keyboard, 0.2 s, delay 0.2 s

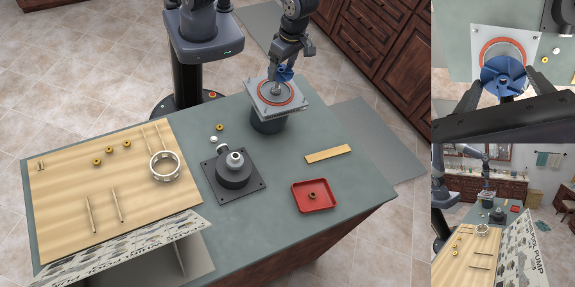R 223 679 722, -1 100 0, -73 0 -68, 80. Base. Camera 1782, 3 83 55, 100 -3 0

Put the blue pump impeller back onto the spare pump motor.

> f14 s1 x5
